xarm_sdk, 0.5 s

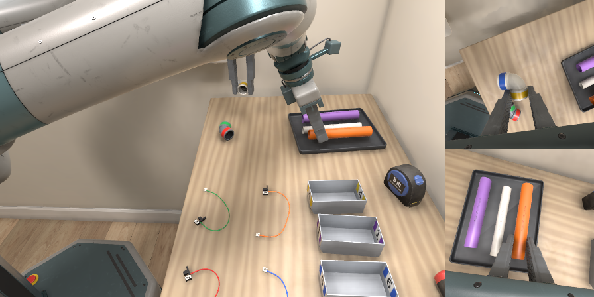R 737 -389 37, 30 -24 -92, -62 -78 0, 24. L 681 -172 103, 1 -3 -100, 54 -84 3, 32. Camera 215 -707 488, 44 63 -64, 77 -63 -9
right.set_servo_cartesian([737.4, -389.2, 37.0, 179.9, -22.5, -38.5])
right.set_gripper_position(159)
left.set_servo_cartesian([680.6, -172.5, 102.8, 178.4, 0.3, 32.9])
left.set_gripper_position(211)

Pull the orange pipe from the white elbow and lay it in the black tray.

right.set_servo_cartesian([737.4, -390.3, 19.6, 179.9, -22.4, -39.0])
right.set_gripper_position(258)
left.set_servo_cartesian([680.6, -172.6, 102.9, 178.4, 0.3, 32.9])
left.set_gripper_position(147)
